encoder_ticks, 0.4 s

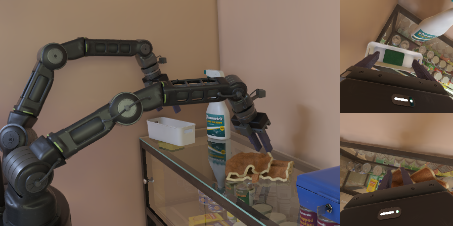R joints -16 62 -39 34 32 60 -35, 809 -143 44, 50 24 -83, 43 -91 0, 30. L joints -26 24 -34 73 -8 63 13, 640 293 130, 36 6 -93, 28 -96 5, 110. Torso joints 537. Camera -9 -1569 490, 33 93 -19, 94 -34 -6
1866,2752,1602,2436,2418,2730,1650,30,1755,2326,1661,2880,1953,2764,2191,110,537

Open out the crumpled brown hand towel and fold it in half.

1873,2762,1604,2422,2419,2729,1652,30,1755,2327,1662,2879,1954,2765,2191,110,537
